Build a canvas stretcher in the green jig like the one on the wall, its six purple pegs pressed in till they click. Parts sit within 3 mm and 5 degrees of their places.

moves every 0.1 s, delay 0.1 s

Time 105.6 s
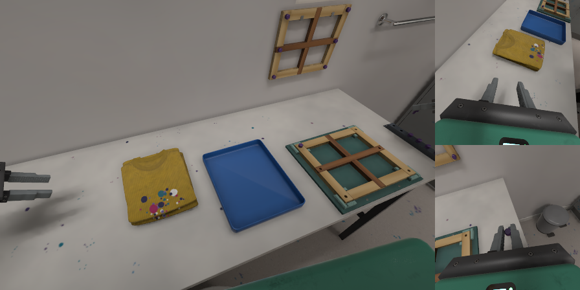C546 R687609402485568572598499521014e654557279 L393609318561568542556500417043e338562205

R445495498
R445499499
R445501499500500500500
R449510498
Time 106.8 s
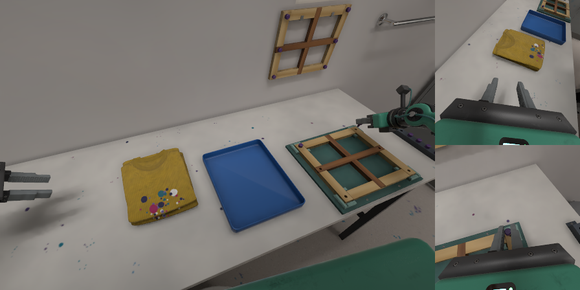C546 R644627402485567572598499522014e656560274 L393609318561568542556500417043e339562205

R500500499
hold
hold
R500502500
R501506501
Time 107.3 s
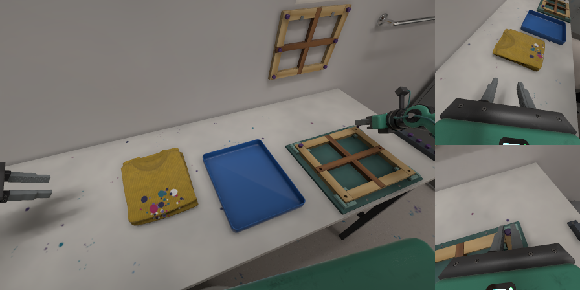C546 R644628402485567572598499522014e656560274 L393609318561568542556500417043e339562205

R501508501
R501507500
R500507499
R499509498
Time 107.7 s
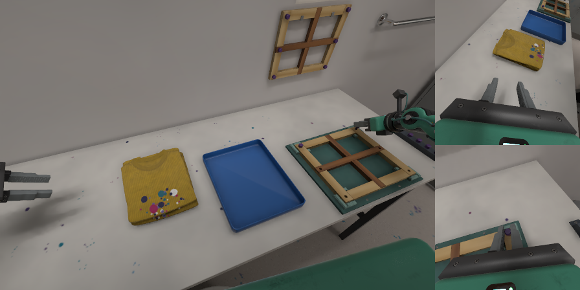C546 R644631402485567572598499522014e655560276 L393609318561568542556500417043e339562205

R499511498
R500512499
R500514499
R500516499
